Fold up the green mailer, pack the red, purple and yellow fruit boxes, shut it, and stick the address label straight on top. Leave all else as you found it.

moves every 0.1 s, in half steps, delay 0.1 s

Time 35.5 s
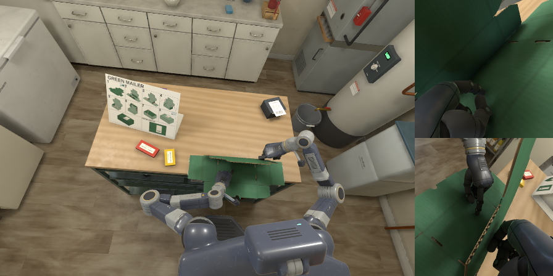C562 R605745347509600501401509493028t516517607i516576607m506543574r490540566l479539559e669726300 L552776325511597521460524412000t533422594i529389621m505460564r490463559l478462554e458747287

R471578526499496497500e477530509
R463560516502500494500e479514513
R455538506502506489500
R455522496502506489500
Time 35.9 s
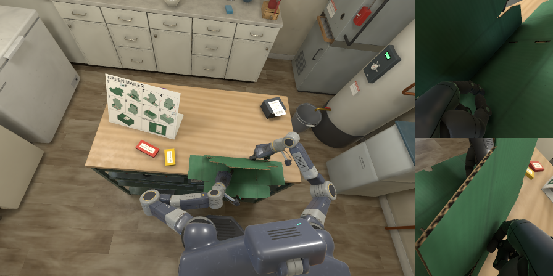C562 R597759351512599501401512492028t516517607i516576608m506543574r490540566l479539559e664731302 L552775325511597521460524412000t533422594i529389621m505460564r490463559l478462554e458746287

R458512491501506491500 Li498527506
R469508489i499502500
R481504489
R491502492
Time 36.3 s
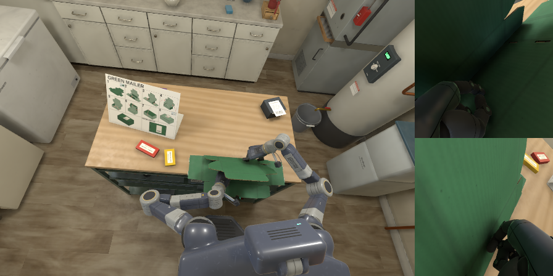C562 R590762350517599501402517495028t516517607i516576608m506543574r490540566l479539559e660731305 L552775325511597521460524412000t533422594i529389621m505460564r490463559l478462554e458747287

R498502496
R511498502i499502500
R527494511
R538492526500500507500
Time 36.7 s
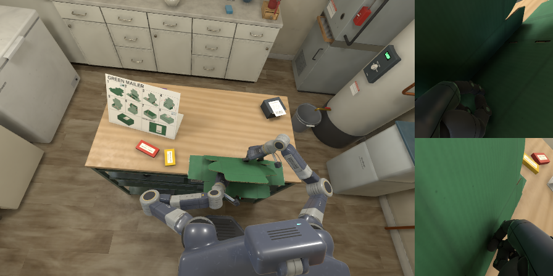C562 R591762350517599501402517495029t516517607i516578607m506543574r490540566l479539559e660732305 L552775325511597521460524412000t533422594i529389621m505460564r490463559l478462554e458747287

R541494539499500516500 Li498528505
R542498545498500521500e507504493
R547502546499500519500i500499500
R560504540501500513500
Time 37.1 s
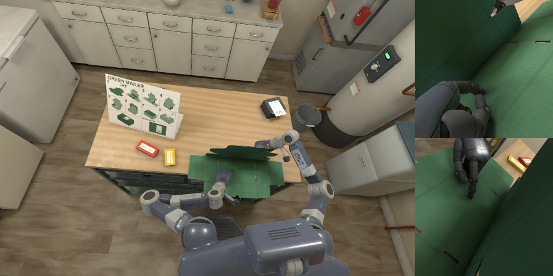C562 R600761359505600500400505495029t516517607i516579608m506543574r490540566l479539559e662733304 L552775325511597521460524412000t533422594i529390621m505460564r490463559l478462554e458747287

R574504530500500507500i500498500
R590500520i500499500
R601494510e527482482
R603486497e533478476 Li497527506
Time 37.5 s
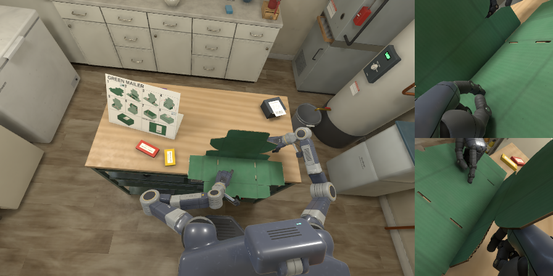C562 R617761365500600499400500495028t516517607i516577608m506543574r490540566l479539559e665732302 L552775325511597521460524412000t533422594i529390621m505460564r490463559l478462554e458747287

R597480485502502501500e532486473
R567478475502510504500e533502462
R534480470503520509500e532516456
R511482466503528514500 Li498528505
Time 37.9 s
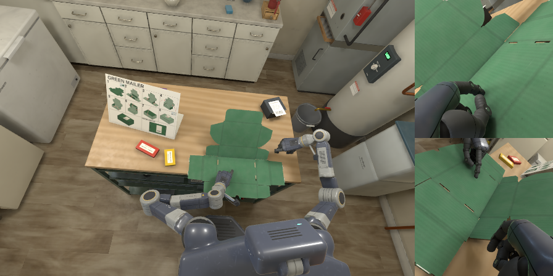C562 R635757362497600501400497501028t516517607i516577608m506543574r490540566l479539559e672730295 L552775325511597521460524412000t533422594i528390621m505460564r490463559l478462554e458747287

R498482463503532517500 L494524494
R494482462503534517500 L496502495e509484530
R494482462503534517500 L494476494
R495482461503532517500 L487462501490510508500i498523504
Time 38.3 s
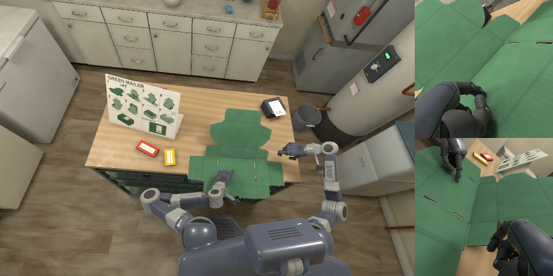C562 R635753354486599506404485525028t516517607i516577608m506543574r490540566l479539559e678738282 L552773325510598519459522411000t533422594i528400624m505460564r490463559l478462554e458745288

R495480458505532518500 L478458507494518506500i498515501
R492480458506532516500e500540435 L466460515498526503500i501490499
R494484462504530515500 L461468519499532502500i501483498
R497490476502518511500 L473480515500522500500i501483497
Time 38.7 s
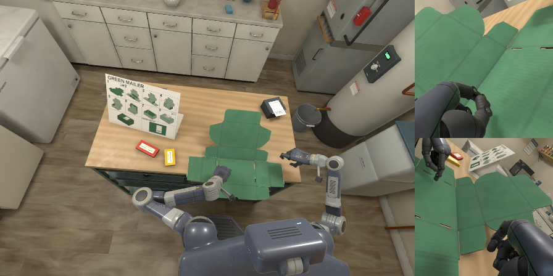C562 R633749346476596515416472546028t516517607i516577608m506543574r490540566l479539559e679748267 L546765327509598515446517418000t533423595i527410626m505460564r490463559l478462554e452736287

R498496492 Li501489497
Li501491497
R500502500498500499500 Li501493498
hold
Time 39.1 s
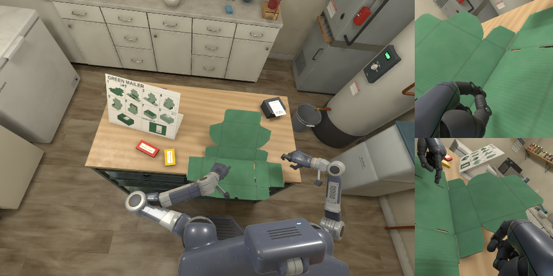C562 R633748344473595517420469551028t516517607i516577608m506543574r490540566l479539559e678751263 L544764329510598514440517422000t533422594i528393622m505460564r490463559l478462554e447731282

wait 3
L498500499
hold
L498500499
hold
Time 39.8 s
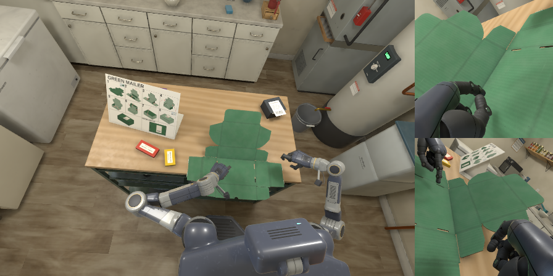C562 R633748344474595516419469551028t516517607i516577608m506543574r490540566l479539559e678751263 L544764329510598514441517422000t533422594i529390622m505460564r490463559l478462554e447731282

hold
B499500500
B490500500
L499500497 B475499499
B462498499
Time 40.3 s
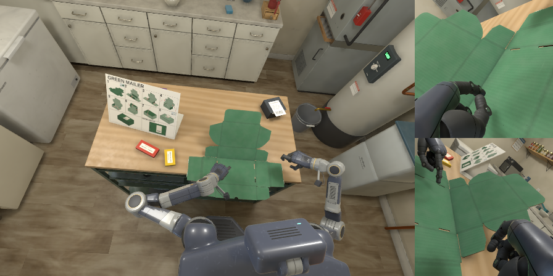C562 R633749343474595516419470551028t516517607i516577608m506543574r490540566l479539559e678751261 L544764327510599514441517421000t533422594i529390622m505460564r490463559l478462554e447731280

B457498499
B460498499
B473499499
hold
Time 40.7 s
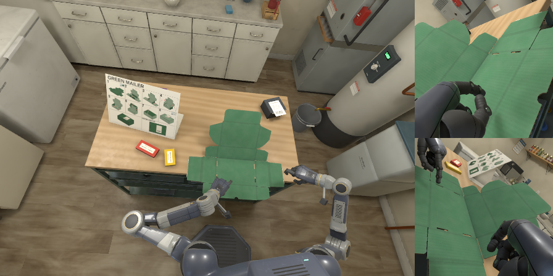C562 R634747322474595517420469551028t516517607i516577608m506543574r490540566l479539559e678751243 L544763307510598515440518422000t533422594i529390622m505460564r490463559l478462554e447731263

hold
hold
hold
hold
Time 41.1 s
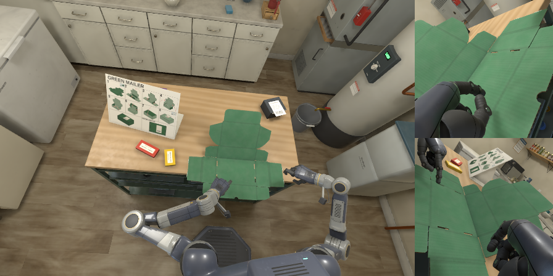C562 R633749324474595516420470551028t516517607i516577608m506543574r490540566l479539559e678751242 L544764309510599514440517422000t533422594i529390622m505460564r490463559l478462554e448731261

hold
hold
hold
hold
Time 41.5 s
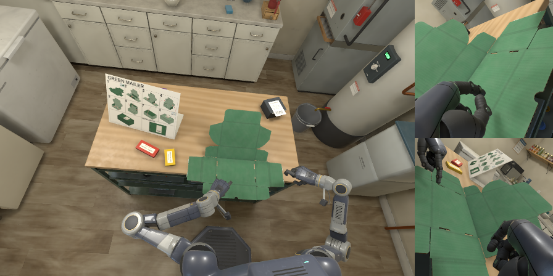C562 R633748322474595516420469551028t516517607i516577608m506543574r490540566l479539559e678751241 L544764308510598514440518422000t533422594i529390622m505460564r490463559l478462554e447731261

hold
R463506480502506501500 L499500516502516501500
R425516464503512502500 L497502537503532502500
R410520462503514502500 L493500546505536503500
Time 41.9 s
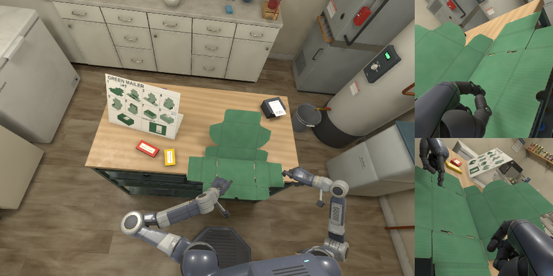C562 R628750320474595518421469553028t516517607i516577608m506543574r490540566l479539559e677753240 L544764311510598514434517427000t533422594i529390622m505460564r490463559l478462554e447730261

R410520462502514504500e469540474 L495500547506536502500
R413520461502514504500 L497500548504536501500
R416520460503514502500 L496500545503536502500
R413520461503514502500 L496500545505536503500
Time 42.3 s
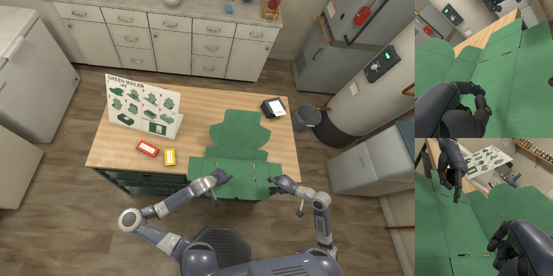C562 R609755312474594522428466561028t516517607i516577608m506543574r490540566l479539559e670762234 L543764321512598514416518448000t533422594i529390622m505460564r490463559l478462554e446722264

R413520461502512504500 L496500545506536502500
R413520461502512504500 L496500545504538501500
R413520461503514502500e436540484 L497502544505538503500
R413520461503514502500e431538480 L499502545505536503500
